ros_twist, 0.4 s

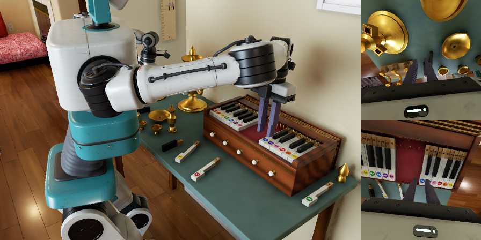R 523 -149 151, -5 -3 -100, 31 -95 1, 27. L 237 425 70, -19 3 -98, 20 -98 -7, 24. Base. Camera 27 -876 658, 25 84 -48, 96 -29 -2

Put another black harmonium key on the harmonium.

right_twist: {linear: {x: -0.177, y: 0.130, z: -0.003}, angular: {x: 0.00, y: -0.01, z: 0.02}}
right_gripper: {position: 0.022}
left_twist: {linear: {x: 0.000, y: 0.000, z: 0.000}, angular: {x: 0.00, y: 0.00, z: 0.00}}
left_gripper: {position: 0.024}
cmd_vel: {linear: {x: 0.000, y: 0.000}, angular: {z: 0.000}}
